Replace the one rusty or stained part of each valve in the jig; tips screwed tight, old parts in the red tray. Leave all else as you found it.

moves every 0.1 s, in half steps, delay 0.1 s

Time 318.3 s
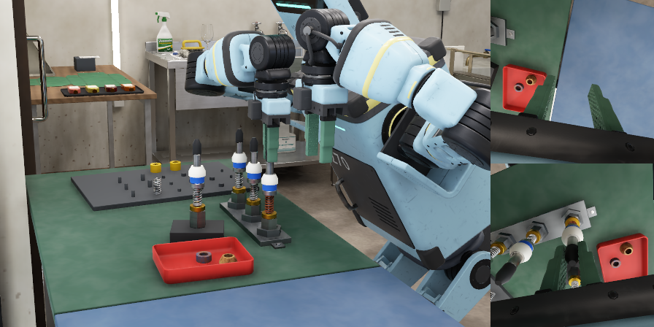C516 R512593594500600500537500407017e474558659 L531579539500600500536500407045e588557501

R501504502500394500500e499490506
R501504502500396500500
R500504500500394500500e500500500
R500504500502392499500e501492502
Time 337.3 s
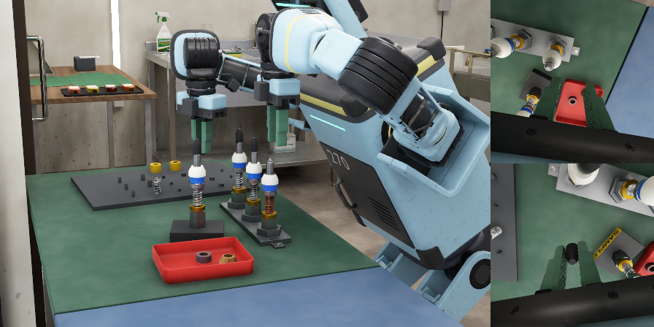C516 R472599628500600500572500431017e464557705 L513583586500600499536499407031e549539520

R443578550500544500500 L491502525
R449582545501538502500
R459586535501530502500 L500500500
R470582526500522500500
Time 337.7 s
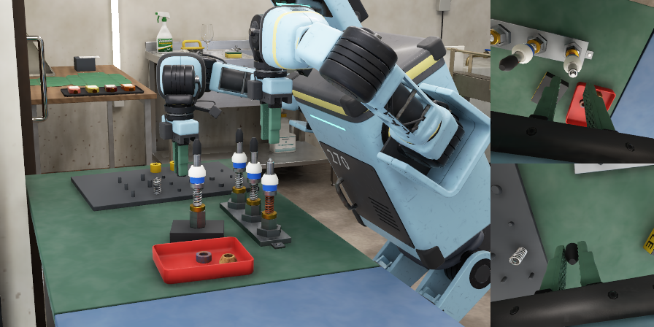C516 R460616640500600500545500411017e464566717 L510584593500600499536499407031e544536525

R484576515500512500500
R495566504
R502544499
R502524499
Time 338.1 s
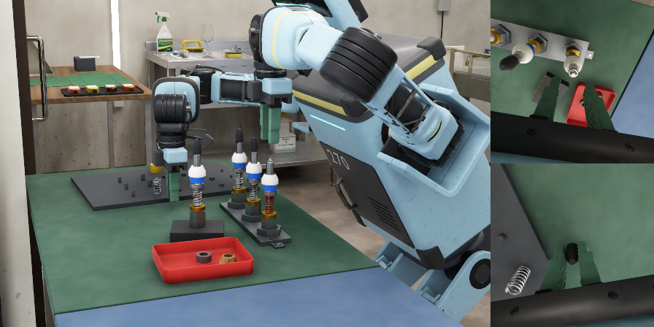C516 R455632643500600500536500407017e464575720 L510584593500600500536500407031e544536525

R500510500
hold
hold
hold
hold
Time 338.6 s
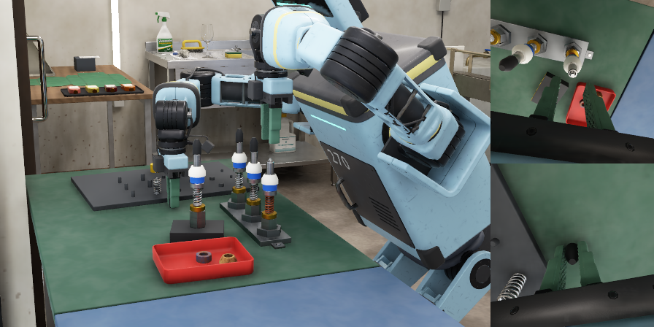C516 R455635643500600500536500407017e464576720 L510584593500600500536500407031e544536525

hold
L496500498
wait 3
R500500500
hold
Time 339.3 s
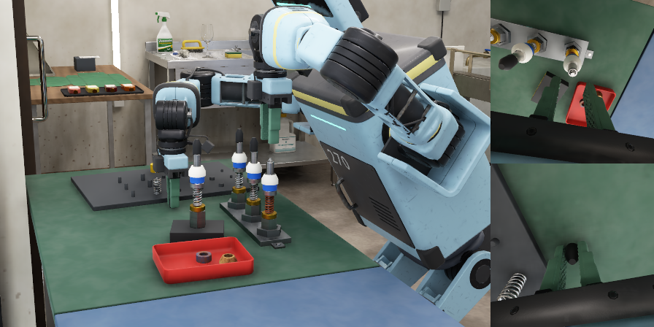C516 R455635643500600500536500407017e464576720 L510584593500600500536500407031e544537525

hold
hold
R500500500500500500516 L501524502
R500498500 L501550502
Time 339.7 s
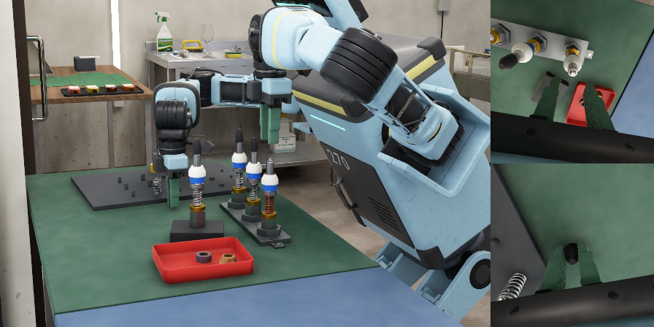C516 R455635643500600500536500407017e463576720 L510584593500600500536500407031e544537525

R500484500 L503562500
R498464501 L503558500
R495446507 L501546502
R491438515 L500532500
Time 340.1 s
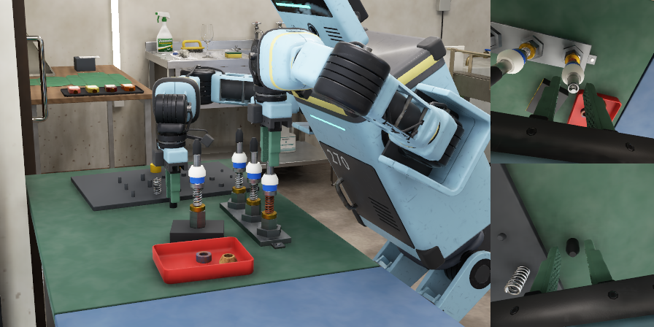C516 R455629643500600500536500407033e464574721 L510597593500600499536499407031e541542524

R480450529 L500516500
R469466545 L500504500503500500468
R463478557
R462484558 L500500500500500500500
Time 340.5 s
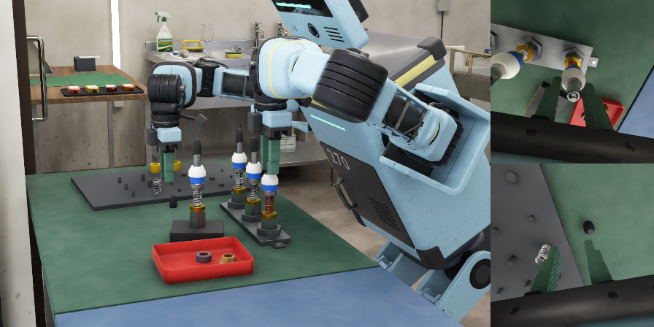C516 R450619651500600500536500407033e465570726 L510600593500600501536501407022e540544523

R467490549e515492534
R475492535
R486496518
hold
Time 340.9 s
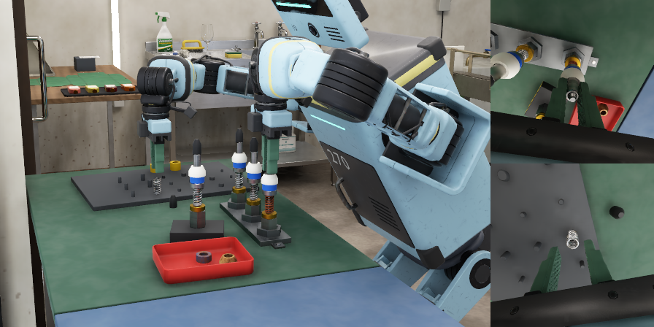C516 R444617660500600500536500407033e469569733 L510600593500600500536500407015e540544523

hold
R500500500
R500502500 L500496500
R499516496 L500476500
R499532493 L500448500e513472507
R499534496 L500422500e519460511
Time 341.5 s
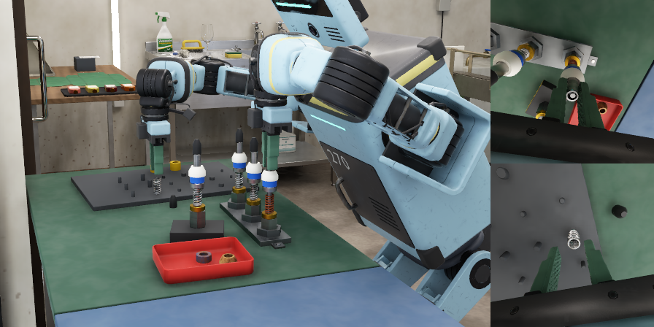C516 R443620660500600500536500407033e469570734 L510597593500600500536500407015e541543523

R502528499 L500404500e518458514
L501398494e518462514
R501506502500500500468 L502408483e523468507
L508442453
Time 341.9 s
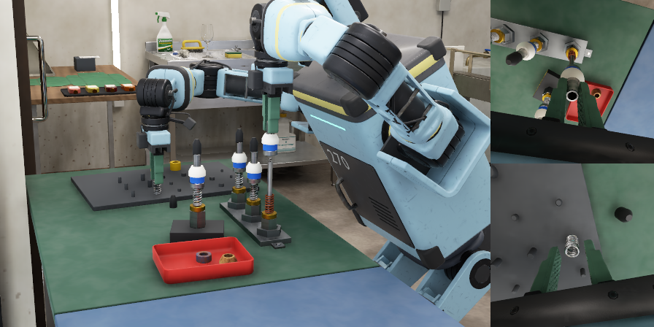C516 R443624660500600500536500407032e468572733 L510576592500600501536500407015e545535525

R500500500 L513484423
L513530416
L509560424
L509576437
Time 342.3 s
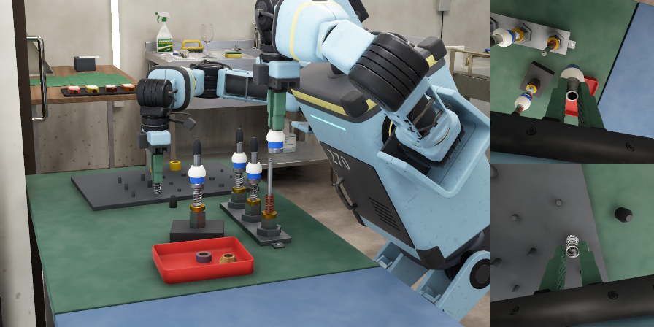C516 R443624659500600500536500407018e468572733 L513576577500600501536501407015e554538517

L509584444e539552459
L508586445e540550463
L506586447e540552466
L507584448
